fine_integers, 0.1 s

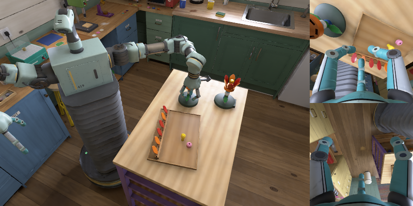R 377 -351 347, 0 0 -100, 0 100 0, 142, tips 0 -82 147, 71 41 147, -71 41 147. L 374 499 198, 0 0 -100, 98 20 0, 35, tips 0 27 146, 21 -12 145, -22 -12 145. Base. Camera 995 -51 991, -61 32 -73, 46 89 0
37737,-35132,34723,-34,-31415,-2,14210,0,-8182,14668,7069,4080,14675,-7070,4080,14674,37355,49891,19754,-19873,-24280,19,3471,0,2694,14553,2086,-1233,14537,-2160,-1237,14523,0,0,0

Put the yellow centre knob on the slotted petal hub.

37735,-35143,34674,-31,-31420,-22,14210,0,-8180,14669,7068,4079,14675,-7068,4079,14675,43278,44832,17499,-12801,-28681,-27,4166,0,2886,14630,2481,-1432,14684,-2530,-1434,14671,-7,-2,0
